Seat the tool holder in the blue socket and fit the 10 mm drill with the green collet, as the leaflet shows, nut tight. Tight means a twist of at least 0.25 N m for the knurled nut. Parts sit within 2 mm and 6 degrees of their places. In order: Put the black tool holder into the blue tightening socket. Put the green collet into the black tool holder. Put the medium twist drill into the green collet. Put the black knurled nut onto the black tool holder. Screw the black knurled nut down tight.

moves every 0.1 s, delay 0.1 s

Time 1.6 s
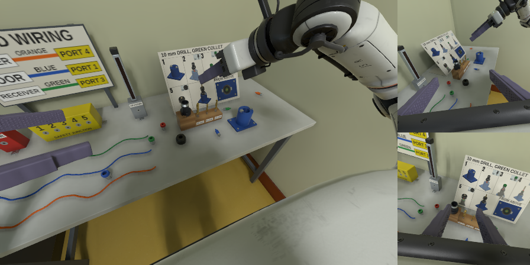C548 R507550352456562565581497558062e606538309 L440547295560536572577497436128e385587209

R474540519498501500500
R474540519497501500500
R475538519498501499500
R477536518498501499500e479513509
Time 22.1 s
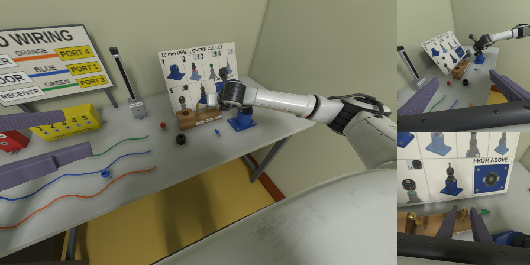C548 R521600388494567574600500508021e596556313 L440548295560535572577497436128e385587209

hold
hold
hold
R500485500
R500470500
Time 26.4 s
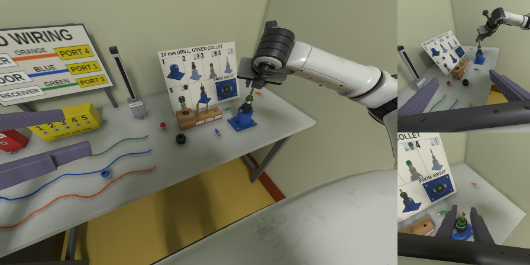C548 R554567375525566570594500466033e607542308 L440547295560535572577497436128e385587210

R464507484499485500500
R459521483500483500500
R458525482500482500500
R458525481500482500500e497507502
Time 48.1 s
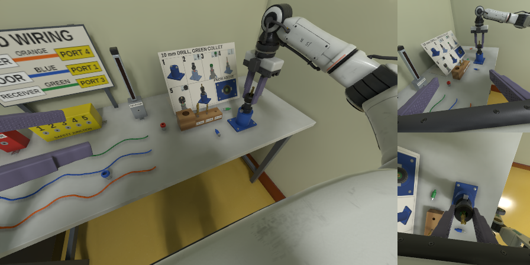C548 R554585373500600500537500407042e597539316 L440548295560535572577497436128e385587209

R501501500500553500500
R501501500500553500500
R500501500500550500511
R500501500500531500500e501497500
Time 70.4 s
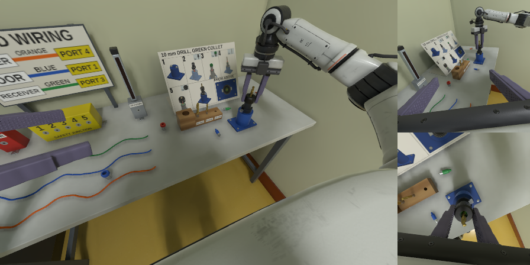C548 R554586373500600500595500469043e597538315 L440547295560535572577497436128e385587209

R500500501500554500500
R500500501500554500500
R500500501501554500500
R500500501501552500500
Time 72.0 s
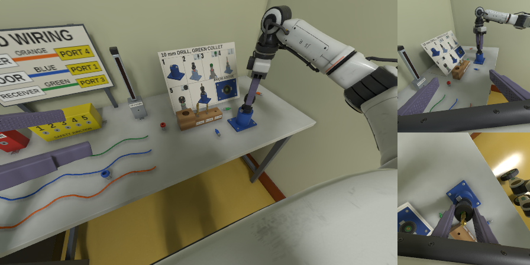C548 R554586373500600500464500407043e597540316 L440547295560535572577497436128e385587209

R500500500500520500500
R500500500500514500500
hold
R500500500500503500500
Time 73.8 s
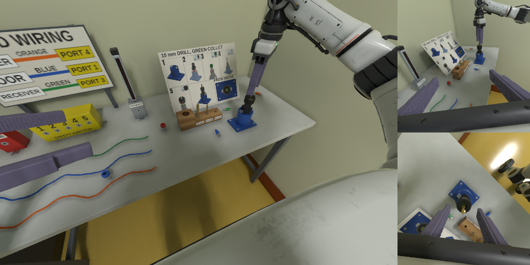C548 R554570373500600501446501416066e595529316 L440548295560535572577498436128e385587209

R497475490508500497500e509482491
R497486492506500498500e508488492
R498495496503500499500e504495496
R500499499e501498499
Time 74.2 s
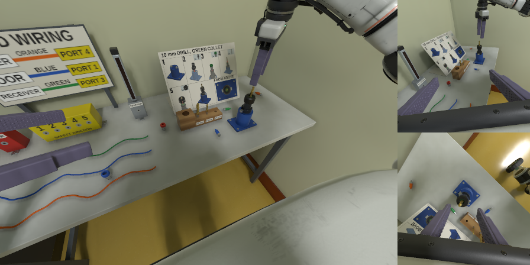C548 R553559370504599513447513416066e599521312 L440547295560535572577497436128e385587209

hold
hold
hold
hold
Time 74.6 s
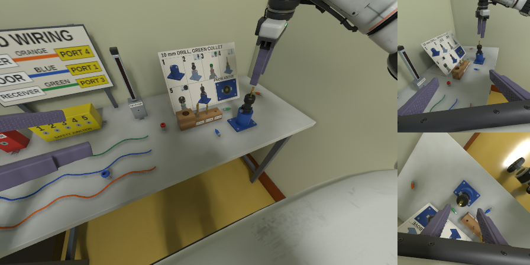C548 R553558369505599513446514417066e599520312 L440548295560535572577497436128e385587209

hold
hold
hold
hold
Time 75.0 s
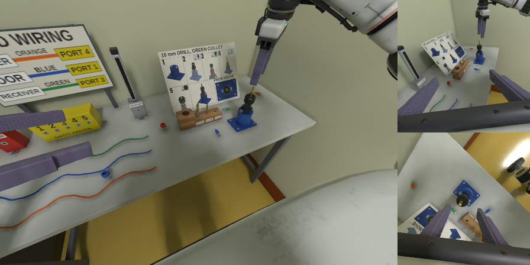C548 R553558369505599513447513417066e599520312 L440548295560535572577497436128e385587209

hold
hold
hold
hold
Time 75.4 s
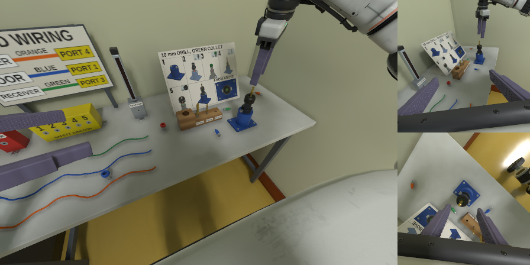C548 R553558369505599513447513417066e599520312 L440548295560535572577497436128e385587209

done
